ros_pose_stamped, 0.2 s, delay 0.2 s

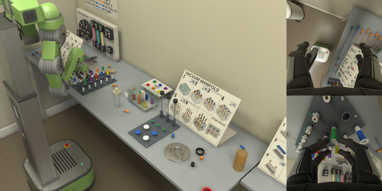R 347 45 89, 29 28 -91, -70 71 0, 22, tips 18 -19 146, 18 19 146, -18 18 146, -18 -18 146. L 121 687 284, 0 -1 -100, 95 32 0, 126, tips 18 74 147, 18 -74 147, -18 -74 147, -18 74 147. Base. Camera -469 -1647 1204, 51 64 -58, 78 -63 0
right_pose: {position: {x: 0.3467, y: 0.0449, z: 0.0892}, orientation: {x: -0.370, y: 0.905, z: 0.078, w: 0.193}}
right_gripper: {position: 0.0218}
right_thumb: {thumb_x: 0.0184, thumb_y: -0.0187, thumb_z: 0.1465}
right_index: {index_x: 0.0184, index_y: 0.0191, index_z: 0.1465}
right_middle: {middle_x: -0.0184, middle_y: 0.0185, middle_z: 0.1464}
right_ring: {ring_x: -0.0184, ring_y: -0.0185, ring_z: 0.1464}
left_pose: {position: {x: 0.1205, y: 0.6867, z: 0.2842}, orientation: {x: 0.582, y: 0.813, z: -0.003, w: 0.001}}
left_gripper: {position: 0.1261}
left_thumb: {thumb_x: 0.0184, thumb_y: 0.0740, thumb_z: 0.1466}
left_index: {index_x: 0.0184, index_y: -0.0741, index_z: 0.1465}
left_middle: {middle_x: -0.0184, middle_y: -0.0741, middle_z: 0.1465}
left_ring: {ring_x: -0.0184, ring_y: 0.0741, ring_z: 0.1465}
base: {forward: 0.0000, left: 0.0000, turn_left: 0.000}

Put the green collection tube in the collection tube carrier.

right_pose: {position: {x: 0.3471, y: 0.0446, z: 0.0895}, orientation: {x: -0.370, y: 0.905, z: 0.078, w: 0.193}}
right_gripper: {position: 0.0130}
right_thumb: {thumb_x: 0.0184, thumb_y: -0.0137, thumb_z: 0.1465}
right_index: {index_x: 0.0184, index_y: 0.0141, index_z: 0.1465}
right_middle: {middle_x: -0.0184, middle_y: 0.0145, middle_z: 0.1464}
right_ring: {ring_x: -0.0184, ring_y: -0.0145, ring_z: 0.1464}
left_pose: {position: {x: 0.1204, y: 0.6866, z: 0.2843}, orientation: {x: 0.582, y: 0.813, z: -0.003, w: 0.001}}
base: {forward: 0.0001, left: 0.0001, turn_left: 0.000}
